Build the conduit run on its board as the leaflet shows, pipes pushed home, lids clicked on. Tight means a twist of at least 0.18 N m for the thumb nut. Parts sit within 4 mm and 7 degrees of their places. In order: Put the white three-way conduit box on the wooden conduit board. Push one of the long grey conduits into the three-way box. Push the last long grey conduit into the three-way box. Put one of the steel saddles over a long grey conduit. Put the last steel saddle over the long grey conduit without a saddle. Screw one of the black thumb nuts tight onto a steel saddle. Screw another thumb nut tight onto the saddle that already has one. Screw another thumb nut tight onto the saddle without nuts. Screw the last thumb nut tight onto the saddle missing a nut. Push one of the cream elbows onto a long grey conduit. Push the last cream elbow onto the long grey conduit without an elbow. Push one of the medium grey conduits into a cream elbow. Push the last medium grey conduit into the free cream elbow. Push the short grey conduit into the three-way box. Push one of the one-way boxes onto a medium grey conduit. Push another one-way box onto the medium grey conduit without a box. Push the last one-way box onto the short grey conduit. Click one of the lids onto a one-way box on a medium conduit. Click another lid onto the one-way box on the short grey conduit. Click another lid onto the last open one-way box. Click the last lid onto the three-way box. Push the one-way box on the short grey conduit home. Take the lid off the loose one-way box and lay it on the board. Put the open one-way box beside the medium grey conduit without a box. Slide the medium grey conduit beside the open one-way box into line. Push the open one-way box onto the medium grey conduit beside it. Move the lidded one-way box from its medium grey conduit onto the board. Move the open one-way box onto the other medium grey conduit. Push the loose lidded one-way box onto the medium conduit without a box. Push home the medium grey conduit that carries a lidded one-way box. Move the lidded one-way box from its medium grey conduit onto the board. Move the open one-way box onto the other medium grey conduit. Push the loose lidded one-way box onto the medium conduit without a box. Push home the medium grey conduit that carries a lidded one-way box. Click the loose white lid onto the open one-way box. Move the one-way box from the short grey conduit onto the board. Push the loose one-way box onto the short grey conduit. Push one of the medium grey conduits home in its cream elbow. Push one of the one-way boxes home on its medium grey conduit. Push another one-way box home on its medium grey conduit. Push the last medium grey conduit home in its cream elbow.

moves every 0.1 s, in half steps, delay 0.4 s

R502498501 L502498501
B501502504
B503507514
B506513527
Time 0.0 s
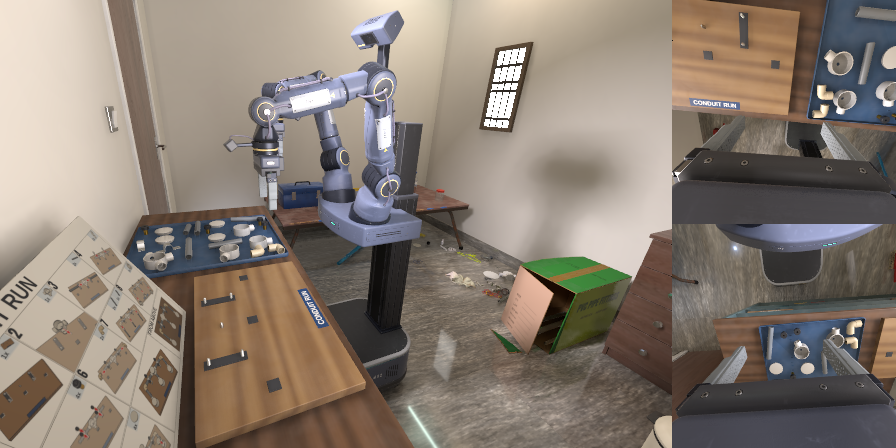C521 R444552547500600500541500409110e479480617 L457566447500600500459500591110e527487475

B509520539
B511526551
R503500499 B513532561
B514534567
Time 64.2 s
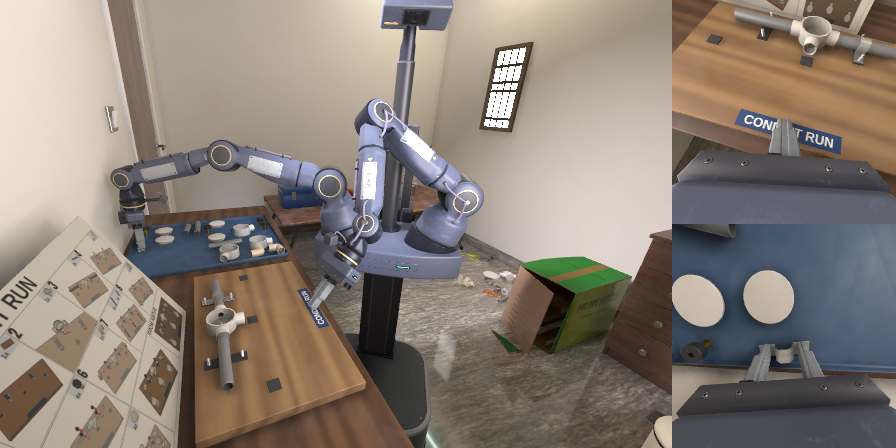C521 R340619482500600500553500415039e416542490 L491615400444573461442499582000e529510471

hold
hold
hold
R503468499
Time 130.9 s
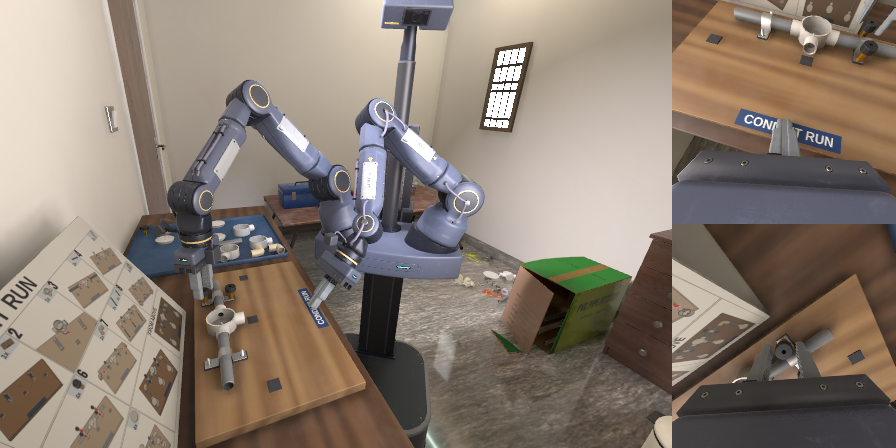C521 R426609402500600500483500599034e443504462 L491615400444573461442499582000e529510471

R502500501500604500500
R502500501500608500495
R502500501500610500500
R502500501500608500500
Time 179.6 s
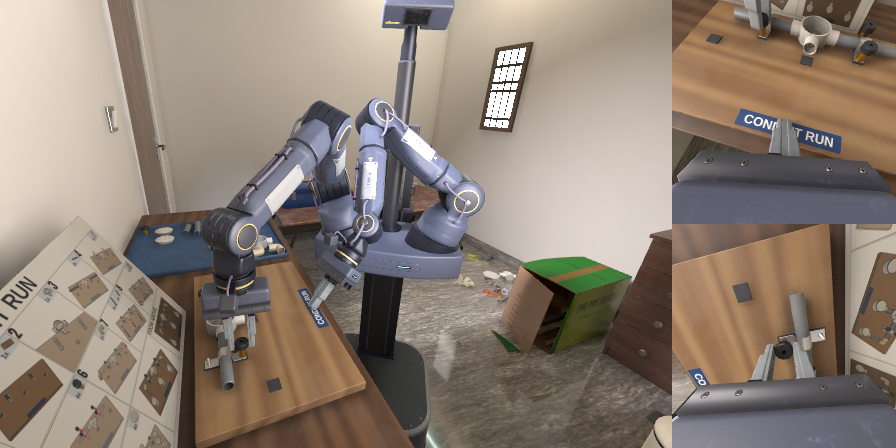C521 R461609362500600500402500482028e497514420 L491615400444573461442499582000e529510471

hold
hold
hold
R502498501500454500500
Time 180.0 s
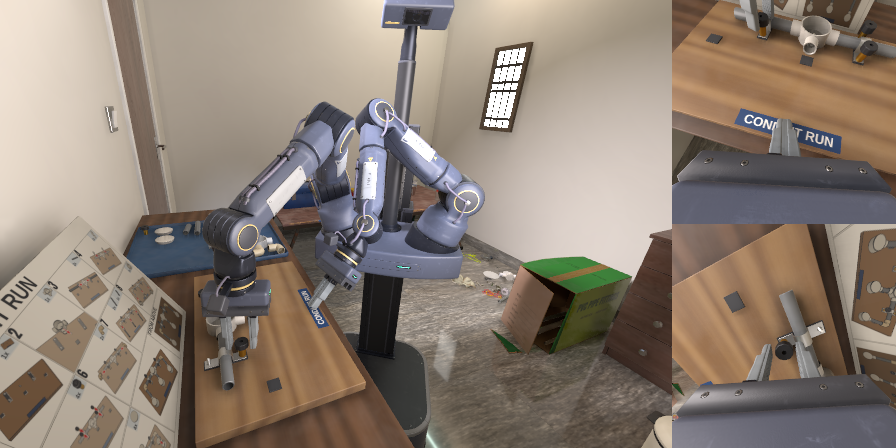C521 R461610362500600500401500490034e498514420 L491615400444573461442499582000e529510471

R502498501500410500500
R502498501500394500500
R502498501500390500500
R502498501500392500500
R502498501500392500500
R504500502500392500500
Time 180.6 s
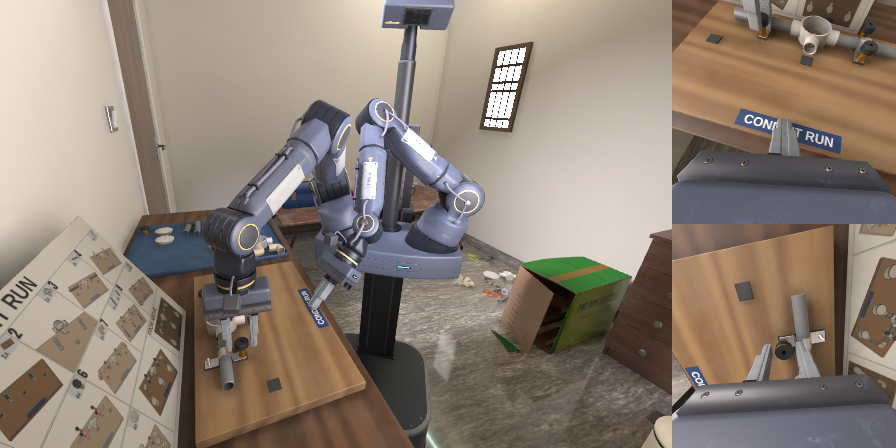C521 R461609362500600500420500441034e494512422 L491615400444573461442499582000e529510471

R502498501500390500500
R502498501502392501500
R502498501500394500500
R502500501500392500500
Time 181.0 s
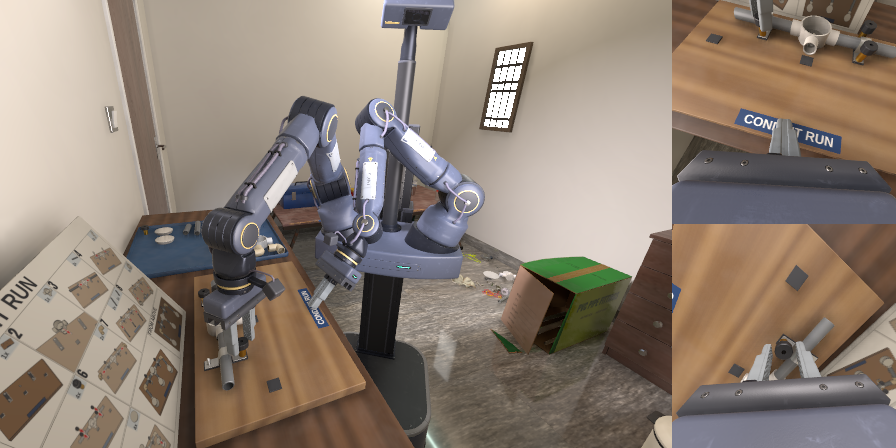C521 R461609362500600499488499401034e486510424 L491615400444573461442499582000e529510471

R501500503500392500500
R502498501500392500500
R502498501500392500500
R502498501500390500500
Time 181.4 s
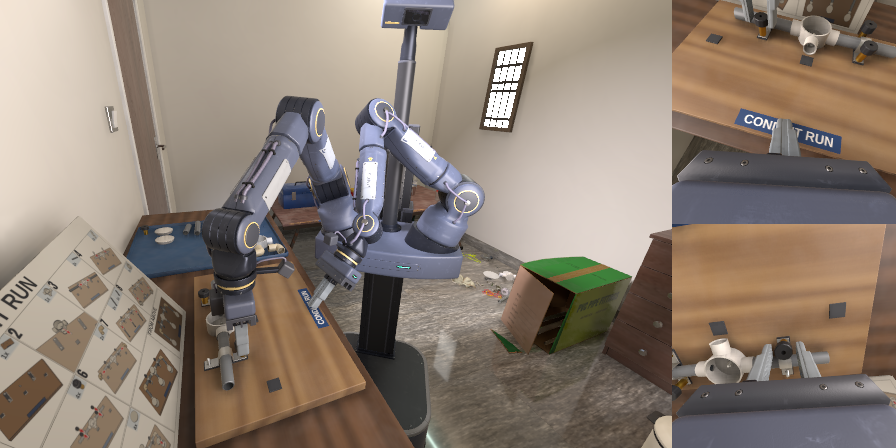C521 R461610362500600500563500423034e479510426 L491615400444573461442499582000e529510471

R504498502500390500500
R502500501500394500500
R502500501500394500500
R502498501500394500500
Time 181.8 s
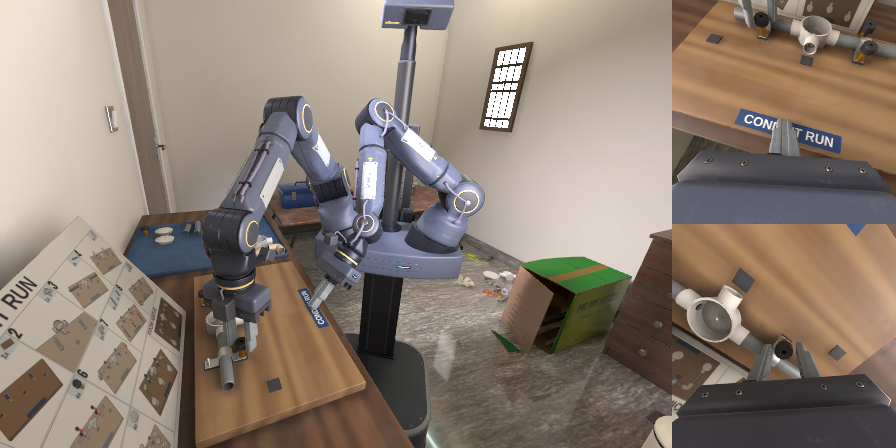C521 R461609362500600500599500484034e473510428 L491615400444573461442499582000e529510471

R502498501500392500500
R502498501500392500500
R502500501500392500500
R503500499500394500500
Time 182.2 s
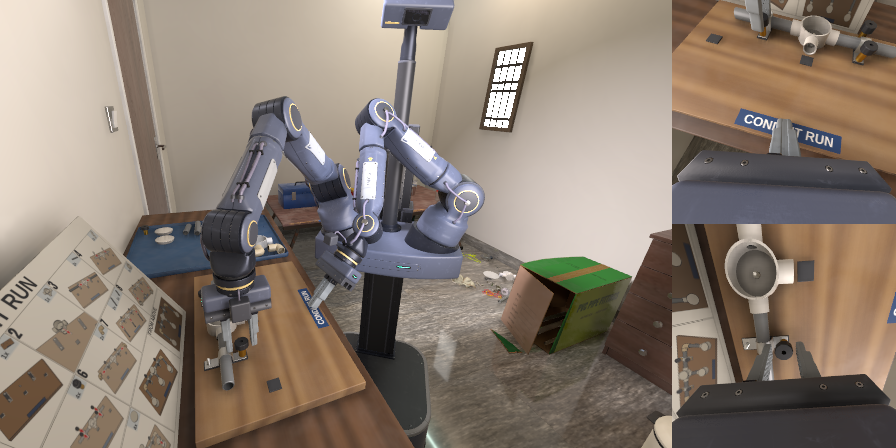C521 R461609362500600500574499568034e467512429 L491615400444573461442499582000e529510471

R503498499500392500500
R502498501500390500500
R502498501498396499489
R504500502498428499500
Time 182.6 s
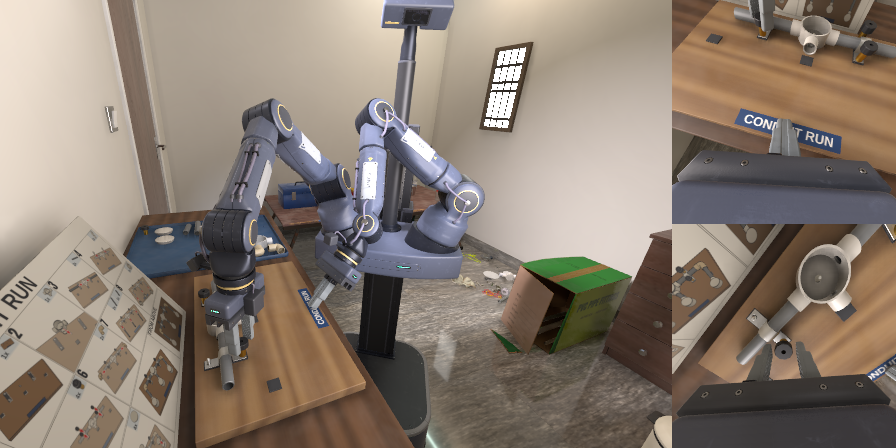C521 R461610362500600501512499599034e461514431 L491615400444573461442499582000e529510471

R502500501499468502500
R502498501499528502500
R502498501500580500500
R504498502500604500500
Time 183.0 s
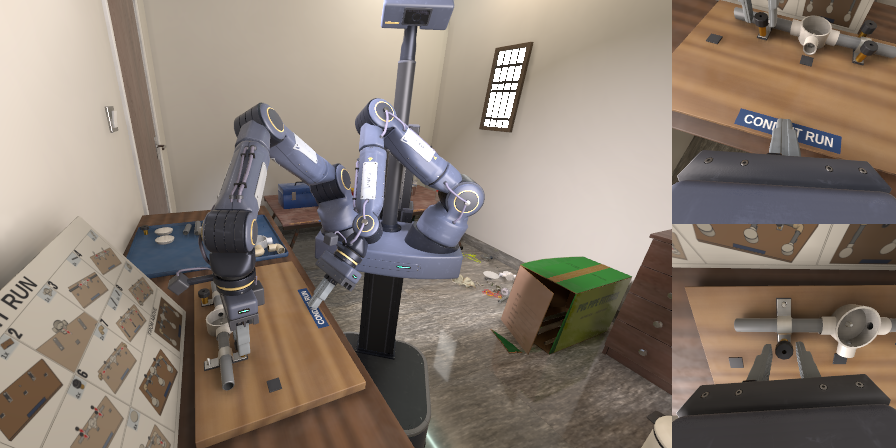C521 R461609362500600500436500577034e457516432 L491615400444573461442499582000e529510471

R504498502500606500496
R504498502500608500500
R504498502500608500500
R502498501500610500500
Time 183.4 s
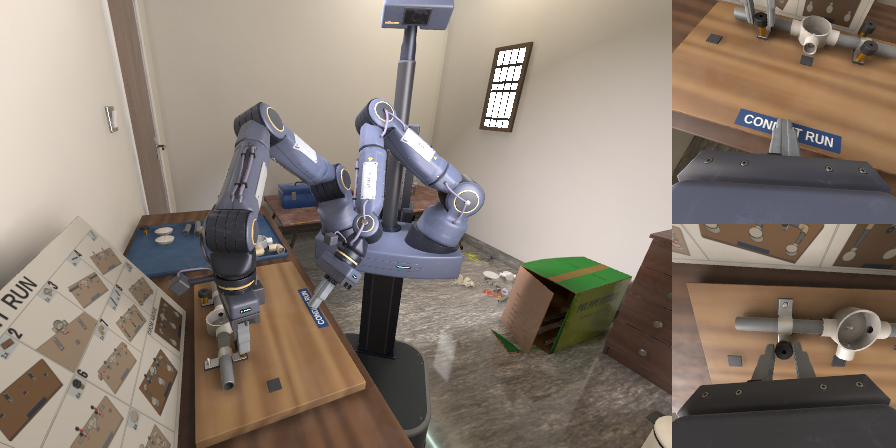C521 R461609362500600500476500597026e460515431 L491615400444573461442499582000e529510471

R502498501500608500500
R502498501500610500500
R502498501500608500500
R502498501500608500500e535494490
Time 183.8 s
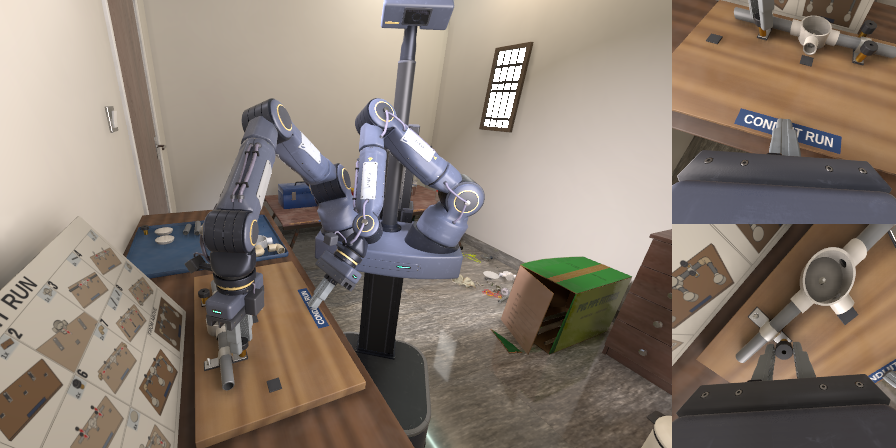C521 R461610362500600500545500589026e465512430 L491615400444573461442499582000e529510471

R502498501500606500500
R502498501500606500500
R502498501500610500500
R502498501500608500500
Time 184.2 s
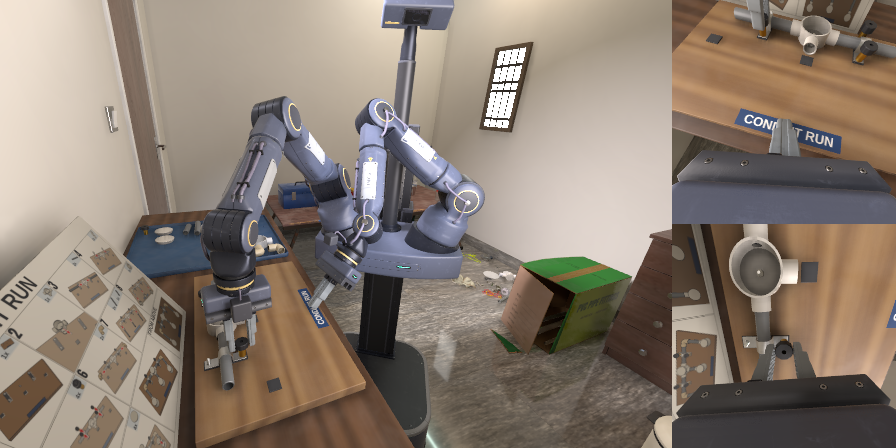C521 R461610362500600500598500518026e471511428 L491615400444573461442499582000e529510471

R502498501500610500500
R502498501500608500500
R502498501500606500500
R502498501500608500500
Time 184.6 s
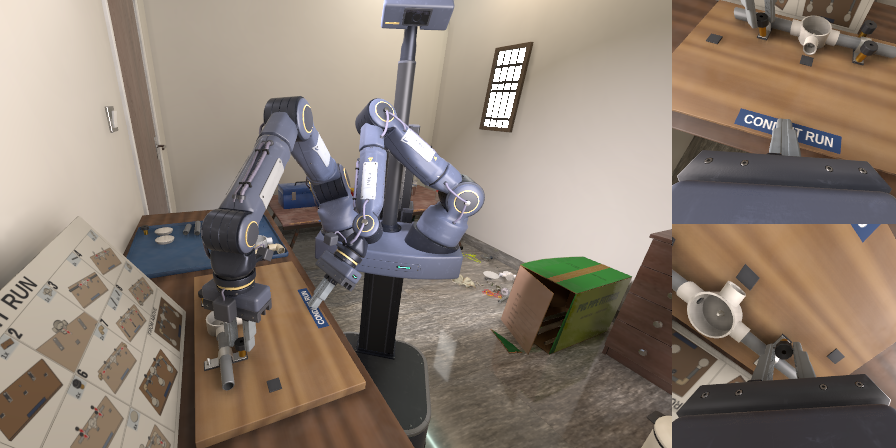C521 R461610362500600500581500442026e478510426 L491615400444573461442499582000e529510471

R502498501500606500500
R502498501500610500500
R502498501502610501500
R502498501502610501500
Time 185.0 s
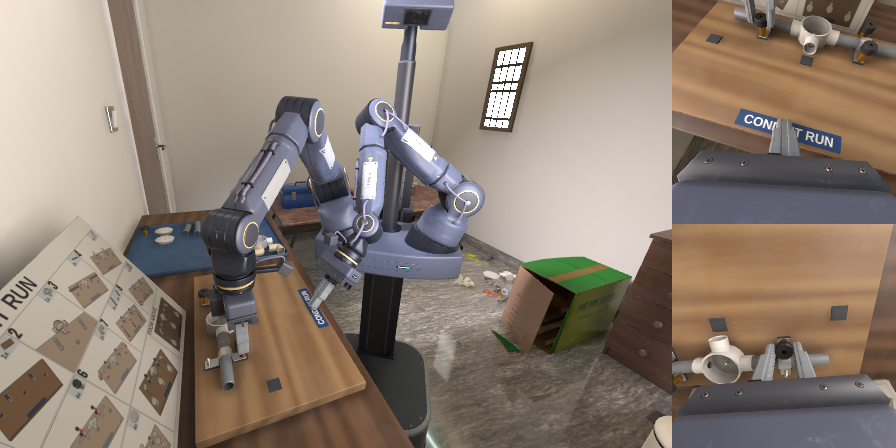C521 R461610362500600500515500401026e484510424 L491615400444573461442499582000e529510471

R502498501500608500500
R502498501500606500500
R502498501500604500510
R502498501502574501508
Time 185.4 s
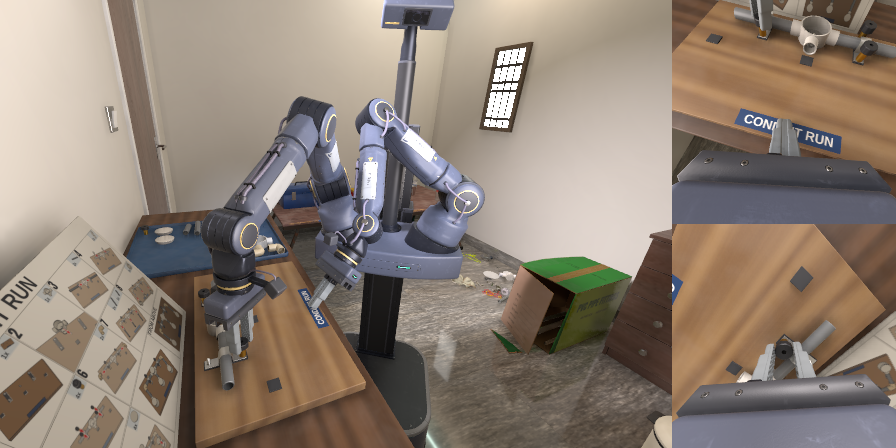C521 R461610362500600500445500416026e491512422 L491615400444573461442499582000e529510471

R502498501502540501500
R502498501500518500500
hold
hold
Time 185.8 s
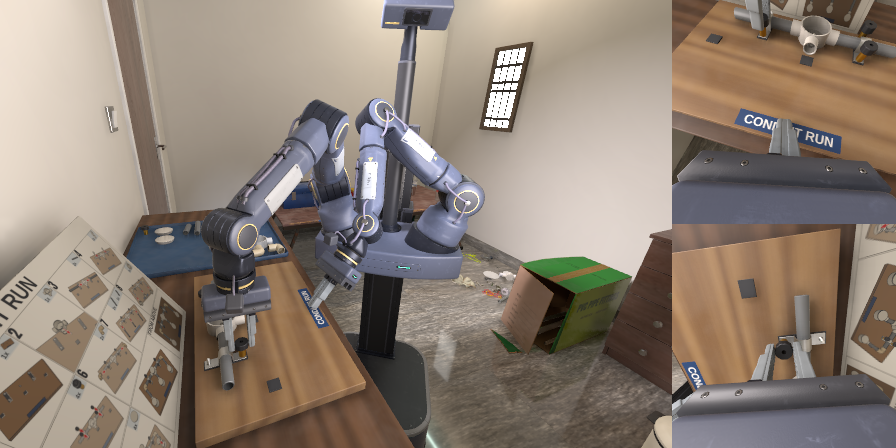C521 R461610362500600500402500481026e497514420 L491615400444573461442499582000e529510471

hold
hold
hold
R502500501500456500500
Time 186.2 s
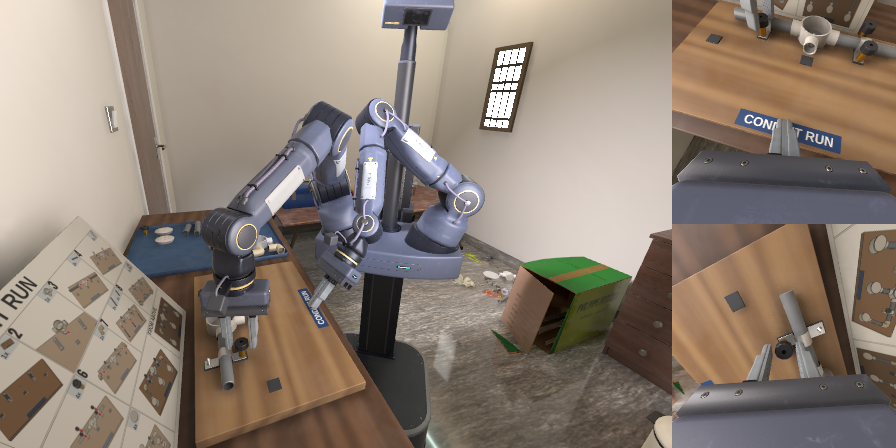C521 R461610362500600500401500489034e497514420 L491615400444573461442499582000e529510471

R502500501500410500500
R502498501499394502500
R504498502500392500500
R501498503500390500500
R500498500500394500500
R502498501500394500500
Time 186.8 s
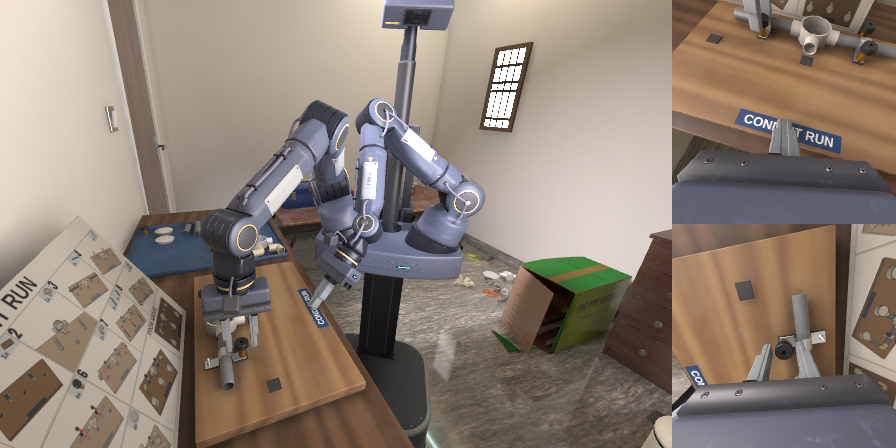C521 R461610362500600500414500449034e493512422 L491615400444573461442499582000e529510471

R502498501500394500500
R504500502500392500500
R502500501500392500500
R502498501500390500500
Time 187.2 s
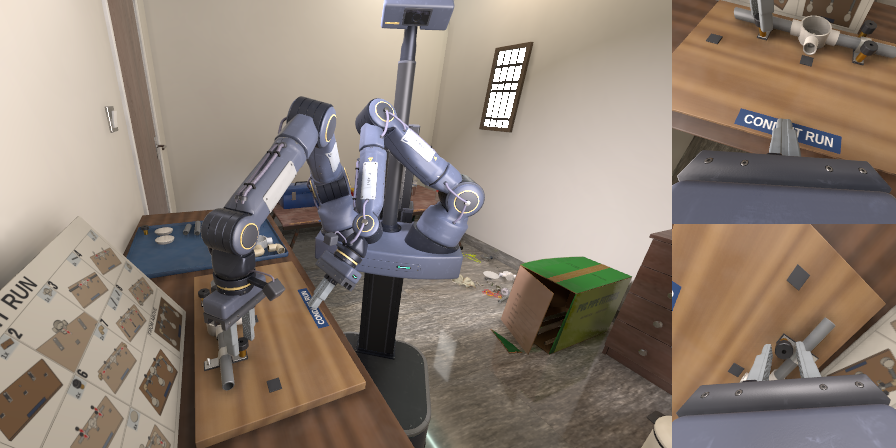C521 R461610362500600500478500402034e486510424 L491615400444573461442499582000e529510471

R502498501500394500500
R502498501500394500500
R502498501500392500500e479502505
R502498501502394501500
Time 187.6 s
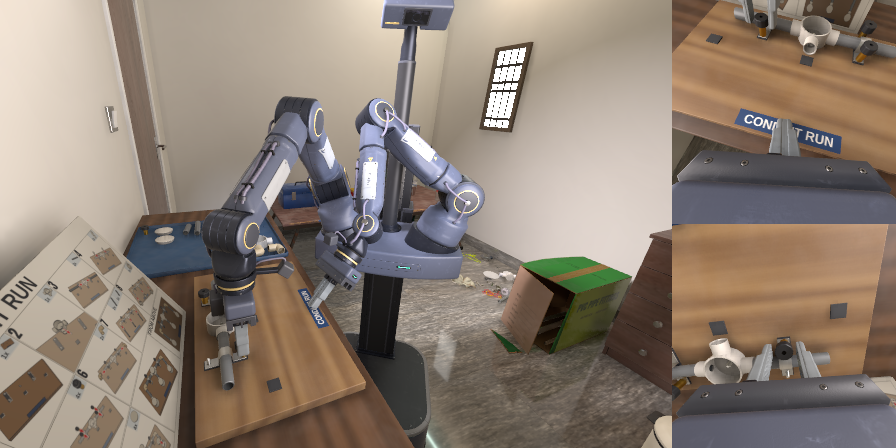C521 R461610362500600500556500417034e479510426 L491615400444573461442499582000e529510471

R504500500502394501500
R502500501500392500500
R502498501500390500500
R502498501500394500500
